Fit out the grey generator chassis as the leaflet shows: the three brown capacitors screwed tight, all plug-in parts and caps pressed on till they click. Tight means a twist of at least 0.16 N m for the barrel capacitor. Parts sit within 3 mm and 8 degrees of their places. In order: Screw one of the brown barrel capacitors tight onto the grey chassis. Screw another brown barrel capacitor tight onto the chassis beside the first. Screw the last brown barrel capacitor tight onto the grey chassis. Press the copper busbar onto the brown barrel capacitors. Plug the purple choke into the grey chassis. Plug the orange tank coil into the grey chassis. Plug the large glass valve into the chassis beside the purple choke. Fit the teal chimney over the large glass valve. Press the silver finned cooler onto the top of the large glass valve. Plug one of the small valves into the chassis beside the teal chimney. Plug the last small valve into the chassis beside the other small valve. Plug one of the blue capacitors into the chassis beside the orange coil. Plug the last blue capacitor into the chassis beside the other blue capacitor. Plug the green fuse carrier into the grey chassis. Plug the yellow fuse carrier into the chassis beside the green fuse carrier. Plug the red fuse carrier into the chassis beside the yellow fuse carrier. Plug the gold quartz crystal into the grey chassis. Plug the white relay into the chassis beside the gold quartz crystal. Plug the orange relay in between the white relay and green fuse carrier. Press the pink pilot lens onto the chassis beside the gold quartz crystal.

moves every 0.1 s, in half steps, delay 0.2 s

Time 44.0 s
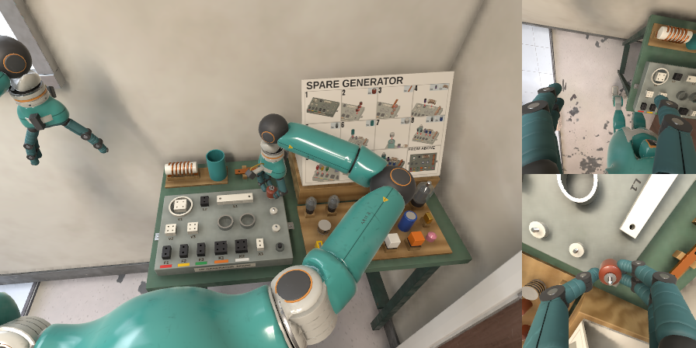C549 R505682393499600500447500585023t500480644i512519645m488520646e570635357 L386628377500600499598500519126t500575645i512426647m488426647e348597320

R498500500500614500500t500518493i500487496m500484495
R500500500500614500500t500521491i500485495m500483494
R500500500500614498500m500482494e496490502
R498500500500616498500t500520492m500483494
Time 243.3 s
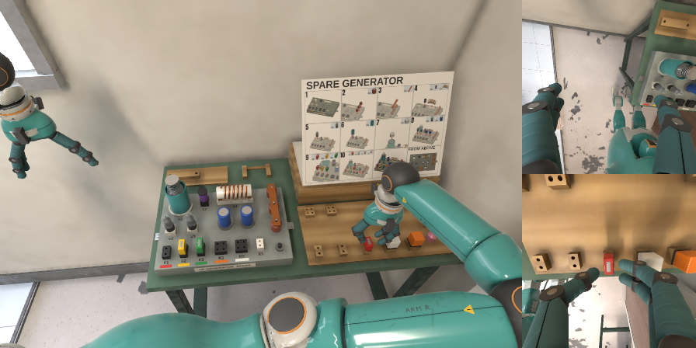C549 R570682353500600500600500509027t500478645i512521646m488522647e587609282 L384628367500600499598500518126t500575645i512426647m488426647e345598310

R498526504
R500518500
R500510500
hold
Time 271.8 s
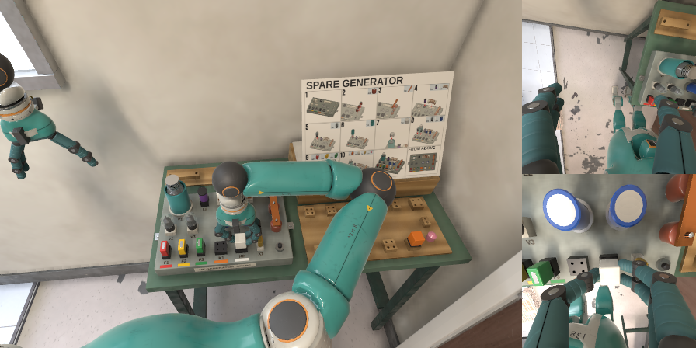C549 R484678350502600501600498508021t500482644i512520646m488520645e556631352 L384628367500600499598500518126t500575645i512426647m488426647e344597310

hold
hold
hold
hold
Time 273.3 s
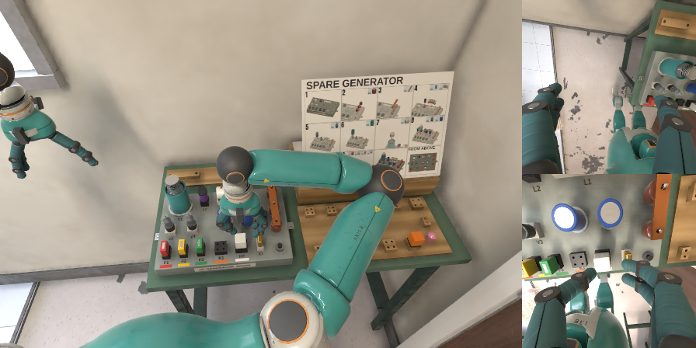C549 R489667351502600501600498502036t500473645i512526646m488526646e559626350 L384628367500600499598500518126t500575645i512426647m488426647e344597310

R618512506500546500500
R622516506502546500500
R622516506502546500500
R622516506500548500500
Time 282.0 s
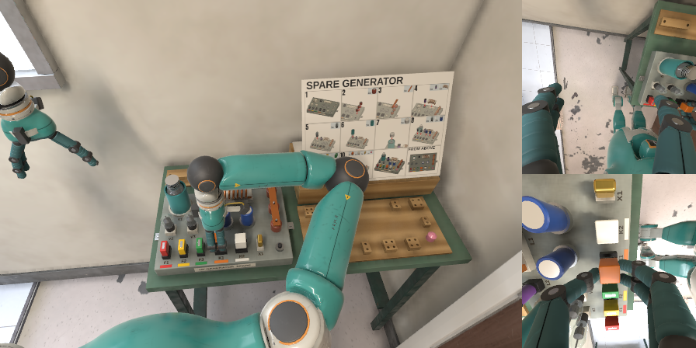C549 R471676349499600497509497400021t500481644i512520646m488520646e544630359 L384628367500600499598500518126t500575645i512426647m488426647e344597310

R500516500
R500516500
R500520500
R500522500
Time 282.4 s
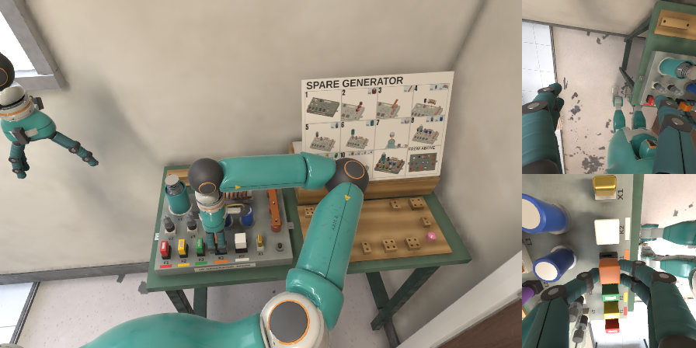C549 R471677349499600497509497400021t500481644i512520646m488520646e544631359 L384628367500600499598500518126t500575645i512426647m488426647e344597310

R500524500
R500522498t500531484i500474489
R500524498
R500500502
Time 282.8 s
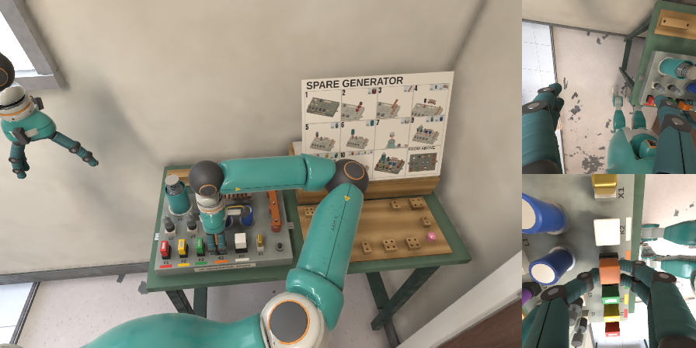C549 R471678349499600497509497400021t500482644i512520646m488520646e544631359 L384628367500600499598500518126t500575645i512426647m488426647e344597310

R500500500
hold
hold
hold
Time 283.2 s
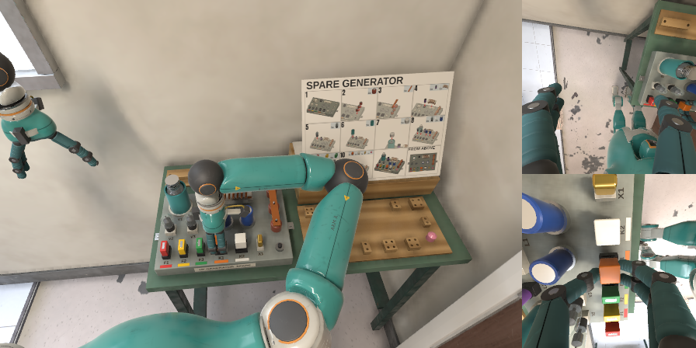C549 R471678349500600497509497400021t500481644i512520646m488520646e544631359 L384628367500600499598500518126t500575645i512426647m488426647e344597310

hold
Rt500524488i500480492m500480492
R500500498t500508497i500493498m500493498
Rt500499500i500501500m500501500
R500496500t500498500i500502500m500502500
R500482500t500498500i500503500m500503500
R502466500
R514454500t500499500
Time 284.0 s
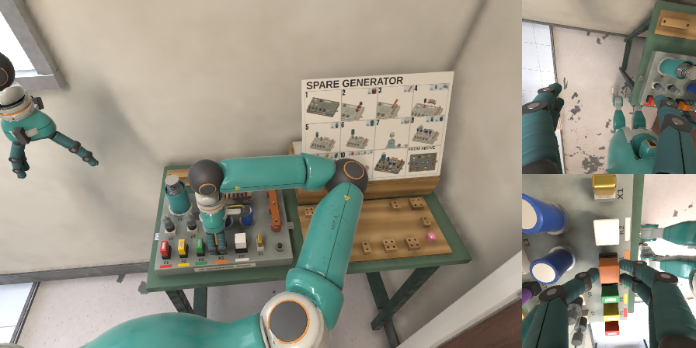C549 R471676349500600497509497400027t500478644i512522646m488522647e544630359 L384628367500600499598500518126t500575645i512426647m488426647e344597310

R532452502500498500500t500498500i500501500m500502500
R560466506500494500500t500498501i500501500
R588484508500492500500t500498501i500501500
R610498510500492500500t500498501
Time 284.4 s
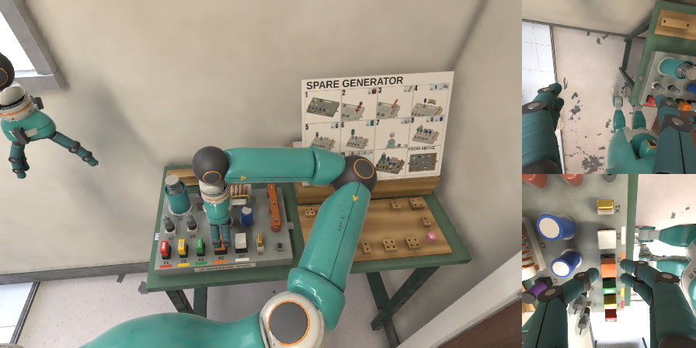C549 R478667350499600497511497401030t500476645i512524646m488524647e551626355 L384628367500600499598500518126t500575645i512426647m488426647e344597310

R620506510500492500500i500501500
R624510510500490498500t500499500
R624512510502490498500
R622516512502490500500
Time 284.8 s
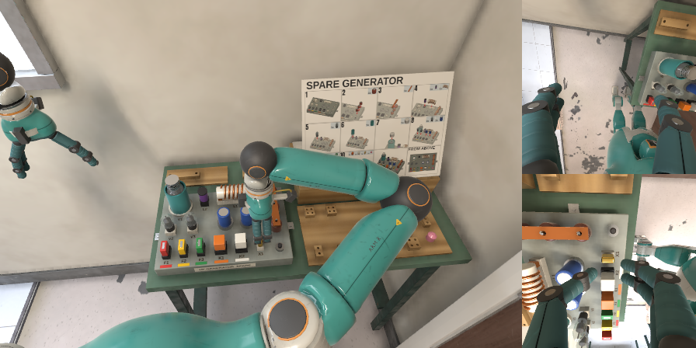C549 R500668351499600497516498401033t500475645i512525646m488525647e569625341 L384628367500600499598500518126t500575645i512426647m488426647e344597310

R622518510500490500500
R622520510500490500500
R622520512502490500500e516458390
R622520512502490498500e508472412
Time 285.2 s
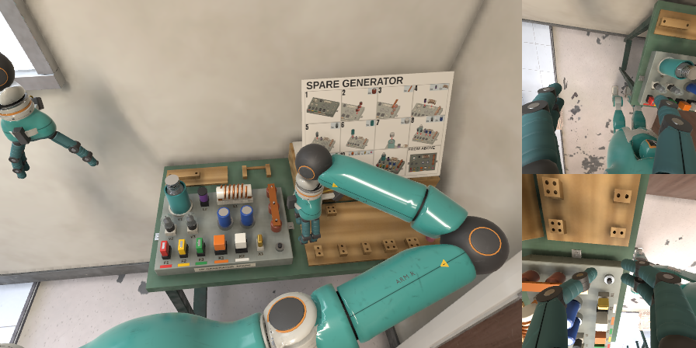C549 R527671354499600498523498403033t500474645i512525646m488525647e585617312 L384628367500600499598500518126t500575645i512426647m488426647e344597310

R622520512502490498500e500476430
R624520510500490500500e498482446
R624520510502490500500e498490460
R622520512502490498500
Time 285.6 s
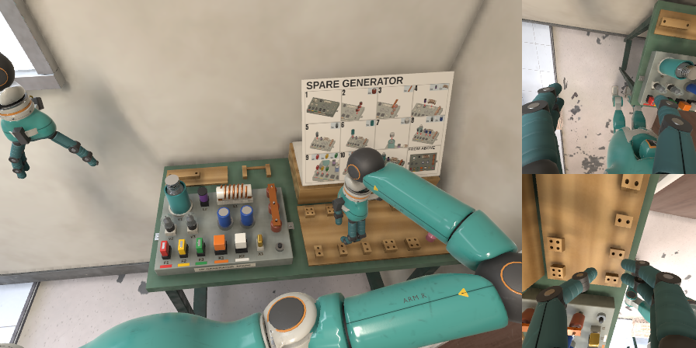C549 R558676356499600499531499405033t500474645i512525646m488525647e587608289 L384628367500600499598500518126t500575645i512426647m488426647e344597310

R620520512502490498500
R616520510502490498500
R612520510502490498500
R602518510500492500500e506514514
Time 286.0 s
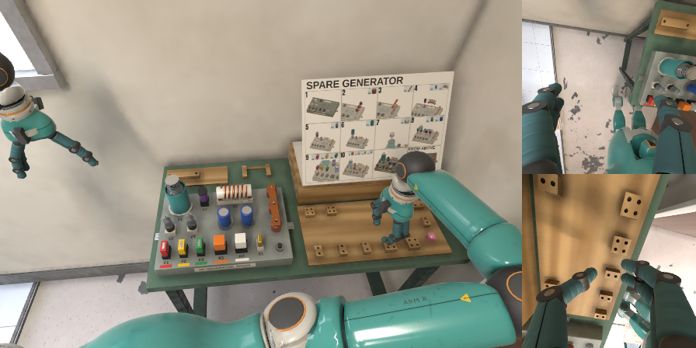C549 R585680359500600500538500407033t500474645i512525646m488525647e586607286 L384628367500600499598500518126t500575645i512426647m488426647e344597310

R590516510500492500500e506518518
R578514508502492498500
R566512506502494498500
R556508506
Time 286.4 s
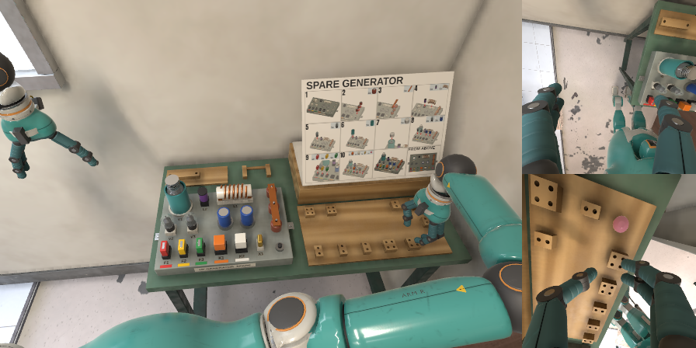C549 R605684360500600501544501410033t500474645i512525646m488525647e587611290 L384628367500600499598500518126t500575645i512426647m488426647e344598310

R546508506500496498500
R534506504
R522504502
R512502500
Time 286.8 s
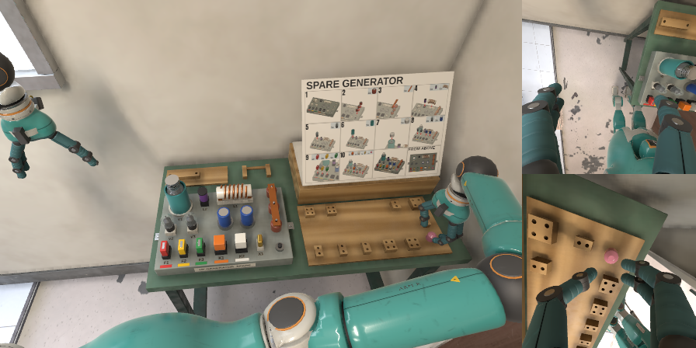C549 R616686361500600501546501411033t500474645i512525646m488525647e588612294 L384628367500600499598500518126t500575645i512426647m488426647e344597310

hold
hold
hold
hold
hold
